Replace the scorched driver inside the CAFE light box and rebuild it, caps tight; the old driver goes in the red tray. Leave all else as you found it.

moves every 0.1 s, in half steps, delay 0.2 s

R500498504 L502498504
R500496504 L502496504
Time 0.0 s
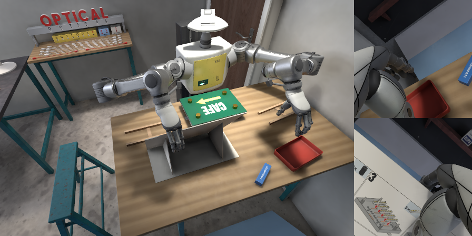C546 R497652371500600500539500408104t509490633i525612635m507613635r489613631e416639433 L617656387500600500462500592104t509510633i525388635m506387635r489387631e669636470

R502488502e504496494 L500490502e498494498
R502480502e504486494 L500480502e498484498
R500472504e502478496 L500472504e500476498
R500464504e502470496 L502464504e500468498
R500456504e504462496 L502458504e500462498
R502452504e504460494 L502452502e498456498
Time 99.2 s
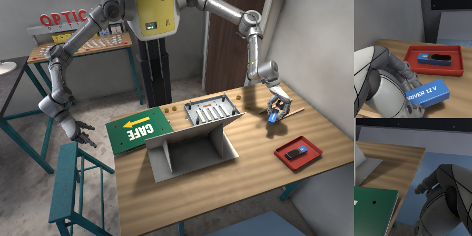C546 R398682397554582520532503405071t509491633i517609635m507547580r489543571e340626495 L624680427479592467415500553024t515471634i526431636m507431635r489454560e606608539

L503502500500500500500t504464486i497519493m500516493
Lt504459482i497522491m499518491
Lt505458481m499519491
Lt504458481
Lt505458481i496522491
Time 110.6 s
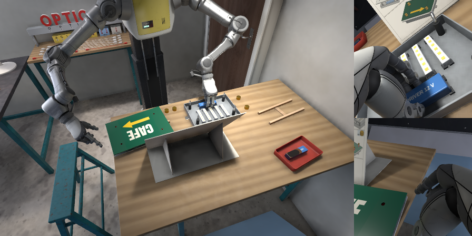C546 R402682397552582523537503407071t509491633i517609635m507547580r489543571e338626491 L545699472500600500470500595023t515470633i527431635m507431635r489453560e596621558

Lt500501500i501500500m499501500
Li502500500m499500500
Lt500501499m499500499
Li501500499m499500499
Lt500502500i500499499m499499499
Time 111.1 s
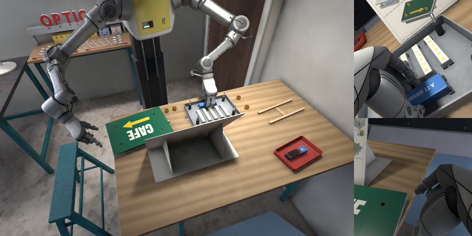C546 R402682397552582523537503407071t509491633i517609635m507547580r489543571e337626491 L545699472500600500471500596028t515472633i528429636m507428636r489453560e597620558

Lt499504500i500496499m499496499r500501502
L500496503t499502501i498496500m500496500r500502506
L500484503i497497500r500503507
L501468504t499502502i498499500m501500501r500502507
L503450503r500501505
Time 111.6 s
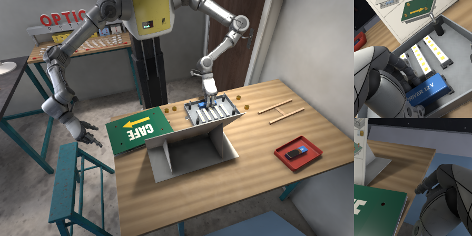C546 R402682397552582523537503407071t509491633i517609635m507547580r489543571e338626491 L545699473500600500471500596033t515473633i528424635m506424635r489455564e597620558

L501436501i500501500
L500438500t500499500r500500502e514460492
L500450503e511464492
L500470503
hold
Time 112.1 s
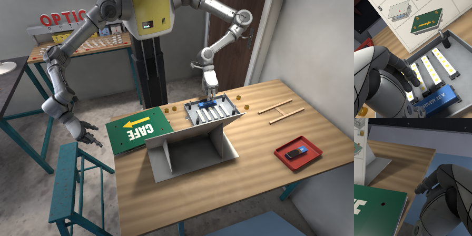C546 R402682398552582523537503407071t509491633i517609635m507547580r489543571e338626491 L545685473500600500471500596034t514475635i526425635m507424635r489457571e600613558

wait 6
L500498503
hold
hold
L500500503
Lt500502500i499496501m500503499
Lt498512502i497485503m499516489
Lt496524501i494473501m499526470
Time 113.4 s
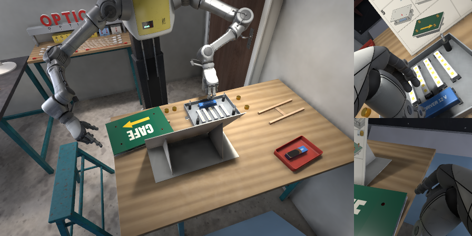C546 R402682397552582523537503407071t509491633i517609635m507547580r489543571e338626491 L545683473500600500471500596034t514474635i526425635m507424635r489456571e601610557

Lt495531499i493470498m500525458
Lt496524497i493478497m501512462
Lm501503478
Lm501501490
Lm500500495
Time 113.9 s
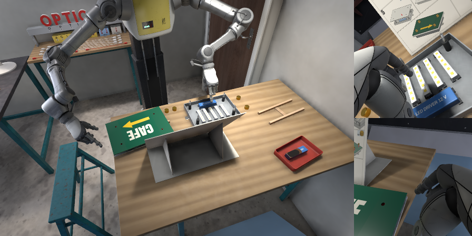C546 R402682397552582523537503407071t509491633i517609635m507547580r489543571e338626491 L545683473500600500471500596067t509505634i518391635m506454593r489456571e601610557

Lm500499496
L500498503e494530514
Le484568532
Le474590542
Le465594542
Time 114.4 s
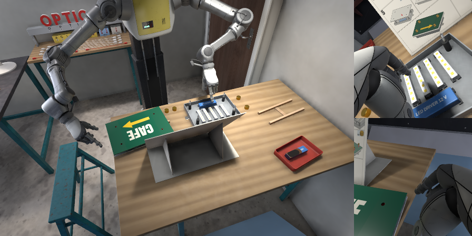C546 R402682397552582523537503407071t509491633i517609635m507547580r489543571e338626491 L545683473500600500471500596073t509510633i516389635m507453580r489456571e600612559

Le457594539
Le447594535
Le439594532
Le429592527
Le419590523
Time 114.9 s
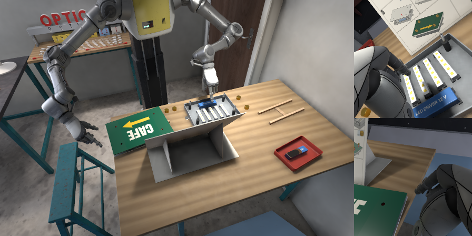C546 R402682397552582523537503407071t509491633i517609635m507547580r489543571e338626491 L545683473499600500471500596073t509510633i516389635m507453580r489456571e590637569

Le423574516
hold
hold
hold
hold
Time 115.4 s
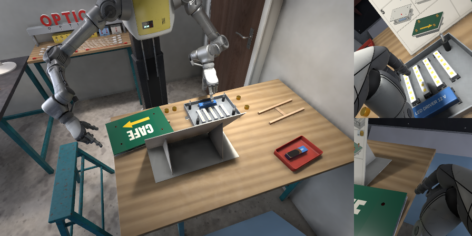C546 R402682398552582523537503407071t509491633i517609635m507547580r489543571e338626491 L545683473499600500471500596073t509510633i516389635m507453580r489456571e574656575

Rt500501501i499501500 L497496500t500498500i500501500
R499502504t501505500i500497500 L485490493497498506500t501495501i500504501
R497508503i500496500 L468484481496496513500t501494501i500505501
R499510501t501508500i500494500 L445488467493494518500t501494500
R500510503t500499500i500499500 L424494454490492524500i500498499
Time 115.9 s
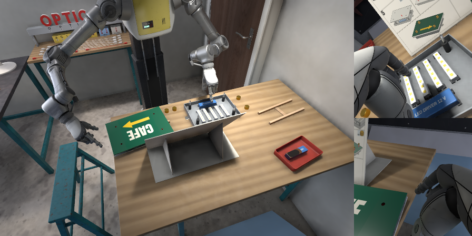C546 R402682398552582523537503407070t509492633i516609635m507547580r489543571e338626491 L544682472498600499470500595069t509507633i516393636m507453580r489456571e573656574

R499510504t499496499i500499500m500500499r500500499 L415498446490492527500t501497499
R497510503t499494499i500498500m500499500r499500500 L412498446490492527500t500498500
R497508503t500501500m500500501r499500500 L412500446488490528500
R500508503t501505500m500500501r500500501 L412500446488490528500t500498500i500493498m500500499
R499508504 L412500446488490528500t500498500r500500499e435514465
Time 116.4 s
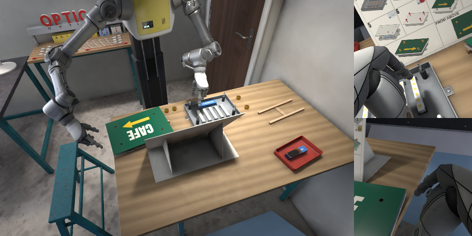C546 R402686397552582523537503407066t509493634i516603635m507547580r489543571e339628491 L523681459478597491464500593059t510500633i517399637m507453580r489456571e559662564

R500508503t501503500 L413502448488492528500t500501500i500494498m500501500r500500501e464498463
R500510503t500501500i500499500m500500499r500500499 L423518455488492525500t500501500i500497498m500500501e493488467
R500510503t501502500i499500500 L440536464490492524500r500500501e507486476
R499508504i500501500 L468546481493494518500e503498497
R499506504i500501500 L492544497494496511500e496508513
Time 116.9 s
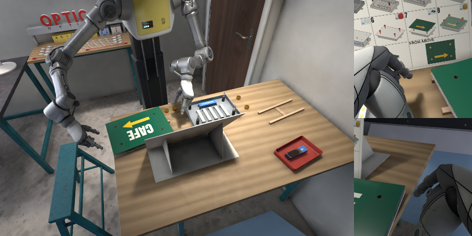C546 R401689397552582523537503407060t510498634i516602635m507547580r489543572e340629491 L499682444456587480456499590059t510500634i517397637m507453580r489457572e546664555

Rm500500501r500500501 L501530504
R500500503 Lt500499500i500492498m500500499r500500499
hold
Lm500500498r500500498
Lt500501500i500499499m500500501r500500501
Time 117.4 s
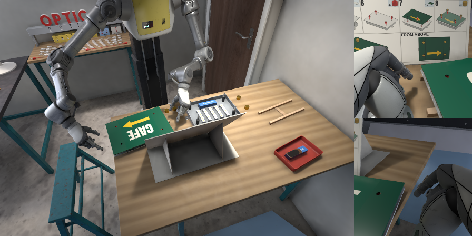C546 R401691398552582523537503407058t510500634i516602635m507547580r489543571e340630492 L494691441448582475454498589058t510499634i517398637m507453580r489456572e546665556

Li500502500m500500501r500500501
hold
hold
hold
hold
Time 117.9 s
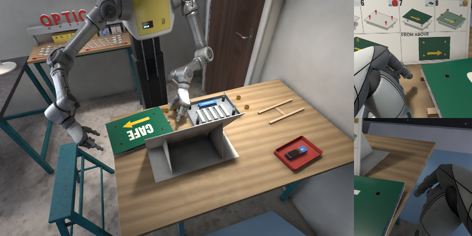C546 R401691398552582523537503407058t510500634i516602635m507547581r489543572e340630492 L494691441449582475453498588058t510500634i517398637m507453580r489456572e546665556

Lt500499500i499492498m500500499r500500499
hold
Lm500500498r500500498
Lt500499500
hold
hold
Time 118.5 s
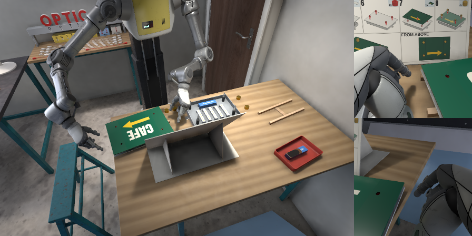C546 R401691398552582523537503407058t510500634i516602635m507547581r489543572e340630492 L494691441449582475453498588061t511499634i516391635m507453578r489456570e546665556

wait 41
R510510507 L493512498
R518524510 L485526496
R522534512 L482536493
R522536512 L479538493
R521532513 L483534494
R520524512 L485524496
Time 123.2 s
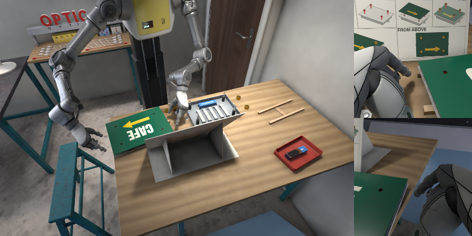C546 R404696399552582524537503407058t510500634i516602635m507547581r489543572e342633492 L492696439448582475454498589061t511499634i516391635m507453578r489456570e542666555

R515512510 L486514497
R515506510 L485506496
R515500510 L487502496
R514498509 L487498496
R513498507500498500500 L489498497500502500500
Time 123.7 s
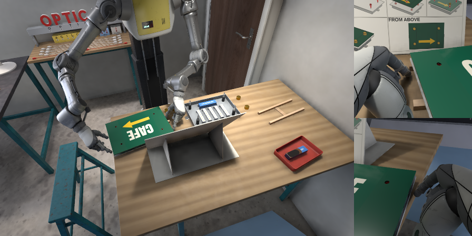C546 R408702401552582523537503407058t510500634i516602635m507547581r489543572e345637493 L487702437448582475454498589061t511499634i516391635m507453578r489456570e537667554

R513498507 L490496498
R511496506500498500500 Li501501500
L492494500499500501500
R508488506 L492488500
R508480506t500501500i502499500 L492480500i501501501e503494489
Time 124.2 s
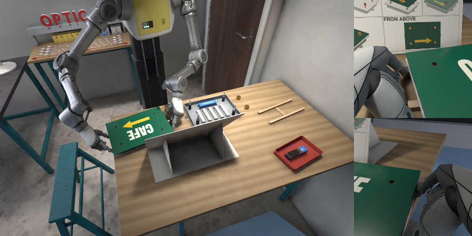C546 R410702402551582524539503408059t510499634i515602635m507547581r489543572e345637493 L485702436449582476455498589061t510499634i515391635m507453578r489456570e536666553

R508470506t500502500 L492470500
R508464506i503499501 L493460501
R508454506t500502501 L493450501
R508446506 L492444500
R508444506i503499501 L492444500
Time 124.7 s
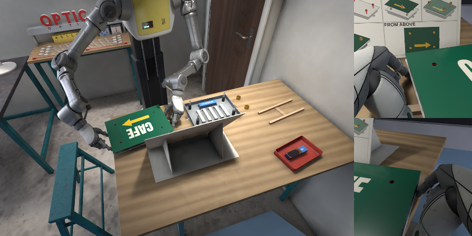C546 R410698402551582524539503408059t510499633i515602635m507547581r489543572e343635493 L485698436448582476455498589061t510500633i514392635m507453578r489456570e538666552

R508446506 L492446500
R508456506i501499500m500500499r500500499 L492452500e512484478
R508466506m500500498r500500498 L492462500e516482476
R510478507 L493476501e509488483
hold
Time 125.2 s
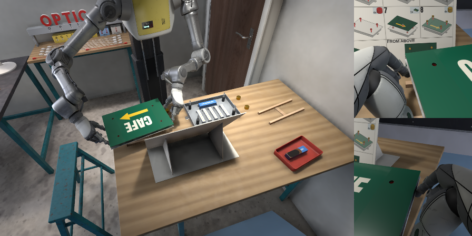C546 R410685402551582524539503408059t510499634i515602636m507547581r489543572e339629493 L485686436448582476455498589062t510500633i514392635m507453578r489456570e541663549

hold
hold
R524494510 L508494506
R544494519 L528494512500500503500
R563494528499504499500 L551494518500502503500
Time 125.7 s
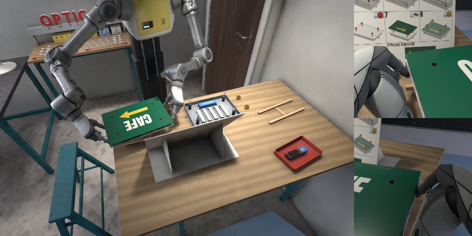C546 R410683402551582524539503408059t510499634i514602635m507547579r489543570e338628493 L486684436448582476455498589061t510500633i514392635m507453578r489456570e543662548

R579496535 L566494522499502501500
R591496540501506499500 L579494527499502501500e562486529
R597494542 L587494527500504500500
R600494543499504499500 L589494525
R603494543499506499500 L589494528500502503500
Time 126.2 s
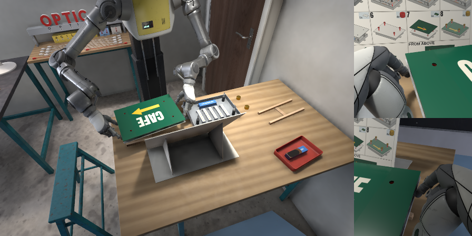C546 R427683409552582523537503407059t510499634i515602635m507547579r489543570e341633494 L504684442448582477457498590061t510500633i514392635m507453578r489456570e555661555

R601496544 L589494528500504503500
R601494544500504497500 L589494528e566466536
R603494543500506497500 L589494528499502501500e563462536
R603494543 L590494530499504501500
R601494544499504499500 L589494528
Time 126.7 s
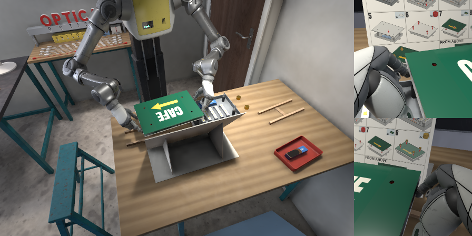C546 R452683419553582521534503406059t510499634i514602635m507547579r489543570e352647495 L529684449447582479460498592062t510500633i514392635m507453578r489456570e573653566

R601494544499506499500 L589494528500502500500
R601496544 L589494528500504500500
R601496544501504499500 L589494528
R601496544501504499500 L589494528500502503500
R601494544499506499500 L589494528499504501500
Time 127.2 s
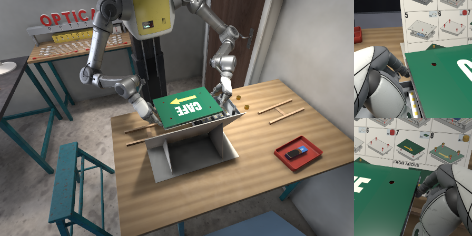C546 R477683429553582519531502405059t510499634i514602635m507547579r489543570e371660497 L555684456446582480464498593061t510500633i514392635m507453578r489456570e588642577

R600494543 L587494527
R600494543500504497500 L586494525500502500500
R591498540501504499500 L579496524501502501500
R579502535500504500500 L566500519500502500500
R556510526499504499500e554510509 L544508513500502500500
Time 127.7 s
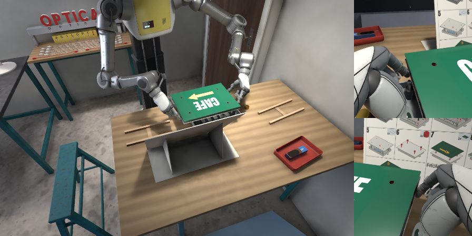C546 R501683438554582518528502404059t510499634i514602635m507547579r489543570e393668499 L580684464445582482466498594061t510500633i514392635m507453578r489456570e599627584

R537514518 L521514507e503490489
R517510509 L501508501
hold
R504496504
hold
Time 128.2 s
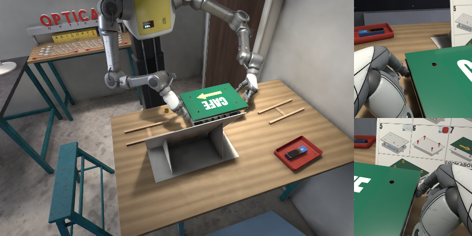C546 R511687442554582516526502404059t510499634i514602635m507547579r489543570e403671502 L590687466445582483468499595061t510500633i514392635m507453578r489456570e602621584

L490498498
R506500503501502499500 L489502497
R503506503 L487508496
R503510503 L487510496
R503510503 L486512497
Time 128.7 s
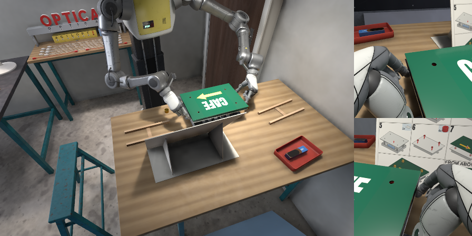C546 R511688442554582517526502403059t510499634i515602635m507547579r489543570e403671502 L591688466445582483468499595061t510500633i514392635m507453578r489456570e602621584

R504512504 L487512498
R504516504 L487516498
R504518504 L487518498
R504518504 L487518498
R504514504 L489514497
